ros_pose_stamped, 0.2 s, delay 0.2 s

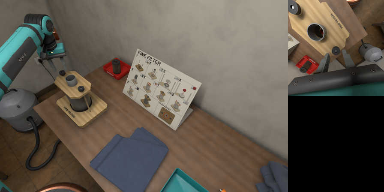R 629 274 1086, 0 0 -100, -78 63 0, 40. Base. Camera 281 -432 1654, 56 33 -76, 52 -85 1
pose: {position: {x: 0.6289, y: 0.2743, z: 1.0863}, orientation: {x: 0.431, y: -0.902, z: 0.001, w: 0.000}}
gripper: {position: 0.0405}
base: {forward: 0.0000, left: 0.0000, turn_left: 0.000}

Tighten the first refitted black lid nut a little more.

pose: {position: {x: 0.6293, y: 0.2746, z: 1.0639}, orientation: {x: 0.431, y: -0.903, z: 0.001, w: 0.000}}
base: {forward: 0.0000, left: -0.0001, turn_left: 0.000}
